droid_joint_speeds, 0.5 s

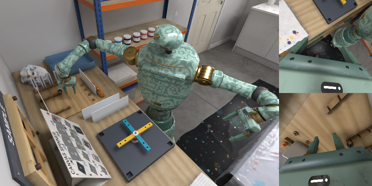R joints 62 98 -65 95 122 -94 -8, 352 -593 98, -1 1 -100, 56 -83 -1, 46. L joints -24 80 60 110 163 -122 -9, 360 411 274, 15 -54 -83, -96 -27 1, 110. Torso joints 287. Base. Camera 977 171 934, -68 -26 -68, -39 92 4

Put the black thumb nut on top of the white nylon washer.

[-0.06, -0.17, -0.07, -0.96, 0.12, 0.07, -0.99, 0.58, 0.00, 0.00, 0.00, 0.00, 0.00, 0.00, 0.00, 0.00, 0.000, 0.000, 0.000, 0.000]
